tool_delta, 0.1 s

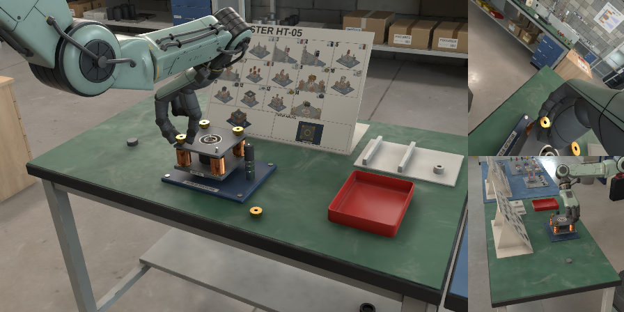R -139 452 950, 0 100 0, -90 0 43, 20, tips 20 36 149, 31 74 150, 9 76 150, -13 49 79. Base. Camera 565, -2 47 88, 100 5 0

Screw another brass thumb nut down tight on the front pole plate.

R501501500500499542496t500502500i500500500m500497500r500500500 B500500500
